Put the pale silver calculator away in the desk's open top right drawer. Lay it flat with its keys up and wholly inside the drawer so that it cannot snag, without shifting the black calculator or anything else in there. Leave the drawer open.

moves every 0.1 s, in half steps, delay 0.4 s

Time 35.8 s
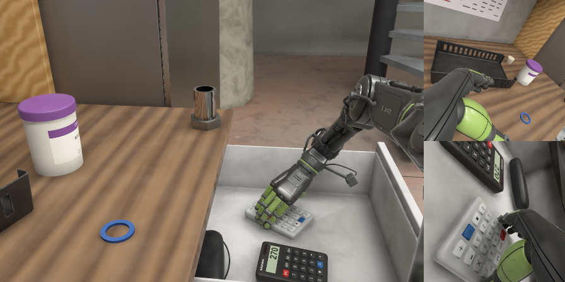C526 R541662472466591524437497422096t515483621i521611622m505608625r488606622l473600605e576567428 L440546312536551579592498460096t515512623i521394624m504394625r487393622l472396602e474572215

R502488498t499494496i500506496m500504497r500504497l500504498
Rt499491494i500510493m500511492r500511493l500514490
R500490498t501493495i500509493m500509494r500511493l500512491
R500480498t501497498i500505495r500508495
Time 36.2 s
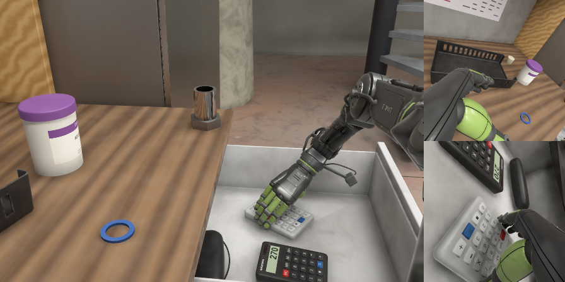C526 R540661472467591524437498422096t516482620i521614621m505609625r487607622l472600604e576566429 L440546312536551579592498460096t515512623i521394624m504394625r487393622l472396602e474572215

R500468498i500500498
R500446498t501501501i500499500l499504497
R500428498
R502406498t497502500l499504497
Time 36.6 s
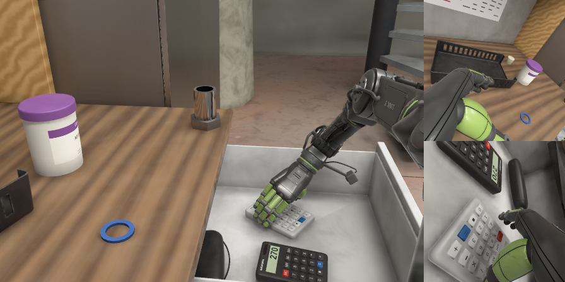C526 R540659472467591524437498422096t516473614i521620616m504620617r487619614l473611597e578564429 L440546312536551579592498460096t515512623i521394624m504394625r487393622l472396602e474572215

R500394498t499501500l499503498
R504386501
R506390501
R511390508
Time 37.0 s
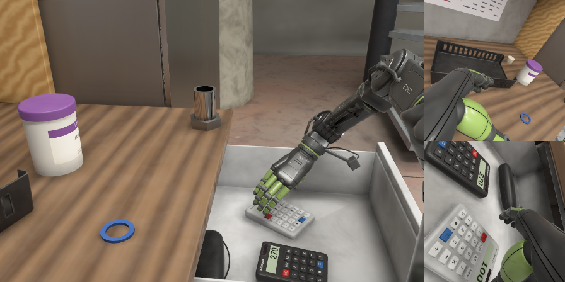C526 R540648472467591524437498422096t516474615i521620616m504620617r487620613l472615595e585557428 L440546312536550579592498460096t515512623i521394624m504394625r487393622l472396602e474572215

R514394515
R517410519m500499500
R515432517
R512454512
